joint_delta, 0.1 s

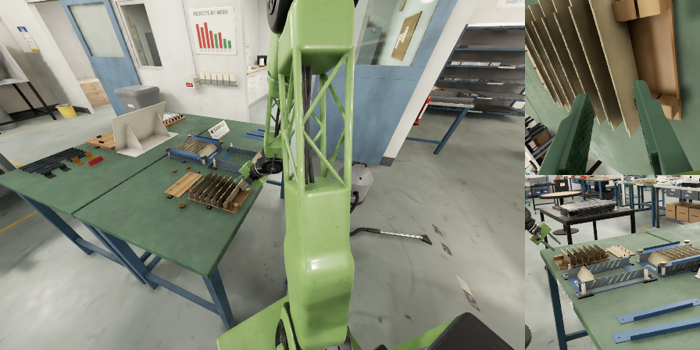R joints 16 20 142 100 34 -63, 627 -23 96, 49 44 -76, -56 -51 -65, 36. Torso joints 542. Base. Camera 18 156 628, 72 -35 -60, -44 -90 0

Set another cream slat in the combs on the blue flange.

R501499509507513488500 B500500500
